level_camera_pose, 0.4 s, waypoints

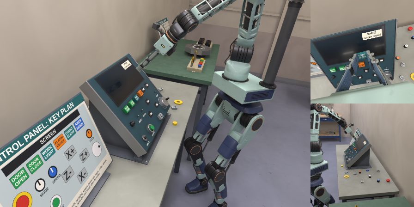R -25 364 1042, -60 78 17, 24 -3 97, 31. Base. Camera 1480, 4 47 88, 100 -9 0
R494591510440578517524497597031 B500500500

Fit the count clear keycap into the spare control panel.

R506610513431569521529499596022
